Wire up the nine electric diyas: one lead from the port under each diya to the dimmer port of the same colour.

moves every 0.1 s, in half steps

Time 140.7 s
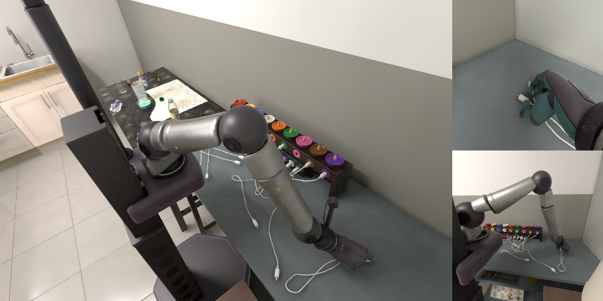C540 R575694344532587538577500437009t518530606i517564608m506544575r490540566l478540559e499572351

R522520532
R514518523
R507514513
R500512503
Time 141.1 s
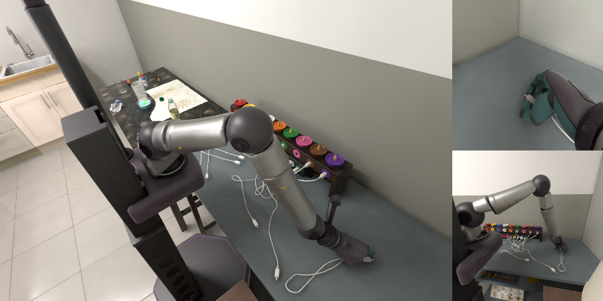C540 R579697348531587539577501437009t518530606i517564608m506544575r490540566l478540559e502575354

R494514497
R488512490
R485508484
R483506485m501500500
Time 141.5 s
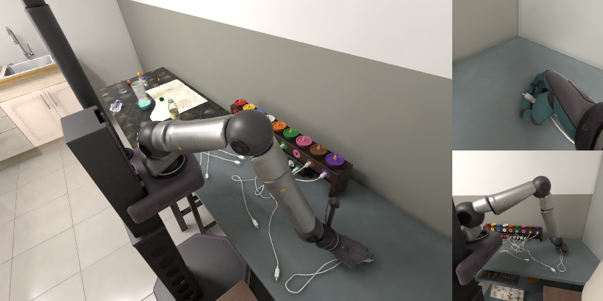C540 R578699346532587538578500437009t518530606i518564608m506543575r490540566l478540559e502576353

hold
R492506497t500505501i501495500
R493508498
Rt500504500i501494500
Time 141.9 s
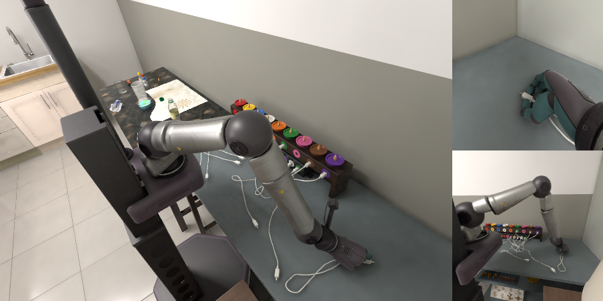C540 R577699346532587538578499437003t518533607i518560608m506543574r490540566l478540559e502576352

Ri500494500
Rt500502497i500495497
Rt502512492i503488491m500500497r500500497l501500498
Rt503521487i505481485
